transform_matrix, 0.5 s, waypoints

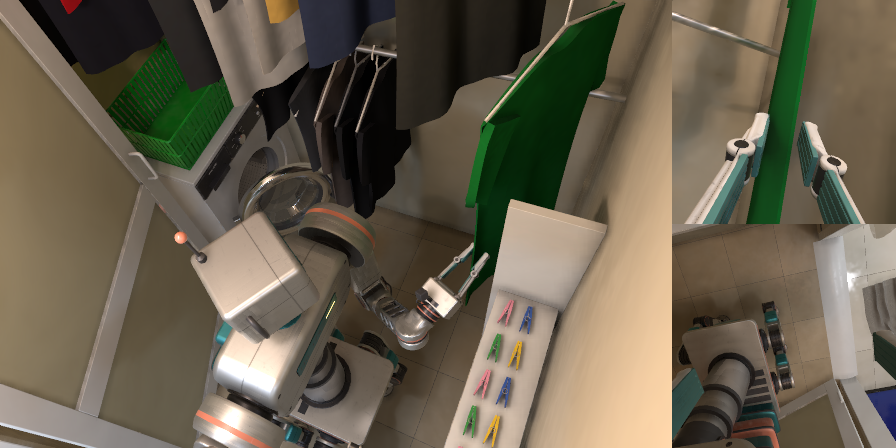R 342 -289 1170, -1 0 -100, 0 -100 0, 144. L 424 359 1115, 37 86 36, 92 -40 0, 28. Camera 552 -280 2381, -35 40 -85, 89 42 -17
right matrix: 1.000 -0.001 -0.007 0.342 -0.001 -1.000 0.001 -0.289 -0.007 -0.001 -1.000 1.170; gripper: 0.144
left matrix: -0.145 0.917 0.371 0.424 -0.332 -0.398 0.855 0.359 0.932 0.001 0.362 1.115; gripper: 0.028

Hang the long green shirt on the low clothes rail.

right matrix: 1.000 0.000 -0.006 0.340 0.000 -1.000 0.000 -0.289 -0.006 0.000 -1.000 1.129
left matrix: -0.155 0.917 0.368 0.422 -0.338 -0.399 0.852 0.359 0.928 0.008 0.372 1.076; gripper: 0.019
